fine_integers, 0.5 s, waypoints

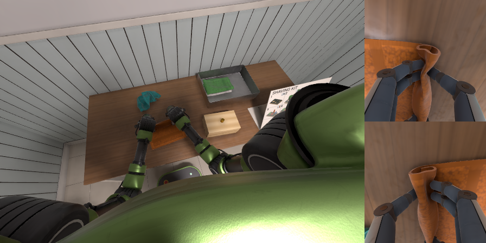R 504 -84 33, 7 1 -100, -100 -7 -7, 17, tips 0 -17 145, 12 17 146, -12 17 146. L 492 77 33, 7 0 -100, 100 7 7, 5, tips 0 11 143, 12 -11 145, -12 -11 145. Base. Camera 92 -19 875, 41 -13 -90, -31 -95 0
50398,-8361,3315,-22572,21094,-713,1661,0,-1682,14543,1151,1710,14621,-1152,1668,14649,49248,7660,3325,21091,22649,755,504,0,1111,14261,1152,-1083,14462,-1152,-1124,14485,0,0,0

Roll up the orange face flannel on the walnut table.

48529,-8536,3783,-20569,19273,-3919,612,0,-1093,14395,1151,1245,14596,-1152,1148,14569,47352,7563,3782,19330,20794,4275,879,0,1333,14499,1151,-1177,14561,-1152,-1344,14611,-11,14,2
